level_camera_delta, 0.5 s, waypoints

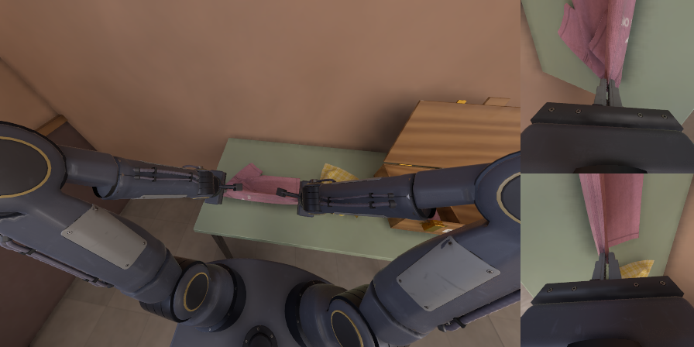R 158 578 334, 7 87 49, 13 -50 86, 5. L -144 578 378, 7 86 50, -13 50 -86, 3. Base. Camera 651, 0 79 62, 100 0 0

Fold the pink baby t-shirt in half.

R494537462499500500502 L495537463500499500497 B500500500
